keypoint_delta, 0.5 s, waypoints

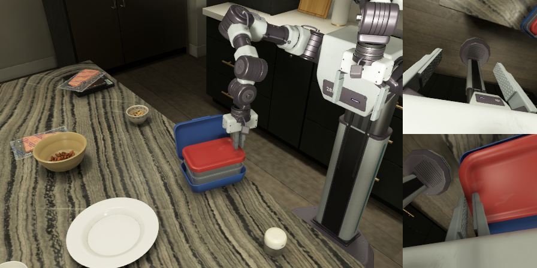R 123 779 1033, -1 100 -1, -94 -1 -35, 11. L 395 486 823, 0 100 0, -61 0 79, 104. Camera 879, 0 57 82, 100 1 0

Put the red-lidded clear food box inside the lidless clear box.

R500500500514500506486500495 L500500500
